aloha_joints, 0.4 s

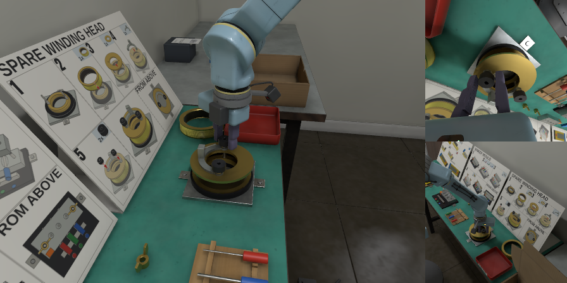R joints 66 40 31 108 -42 47 -80, 410 -342 855, 0 1 -100, -76 64 1, 31. Torso joints 472. Camera 370 122 1171, 13 -82 -56, -99 -16 -1
[1.158, 0.699, 0.537, 1.886, -0.741, 0.825, -1.399, 0.43, 0.472]

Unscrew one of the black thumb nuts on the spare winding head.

[0.972, 0.661, 0.311, 1.874, -0.510, 0.764, -0.643, 0.43, 0.472]
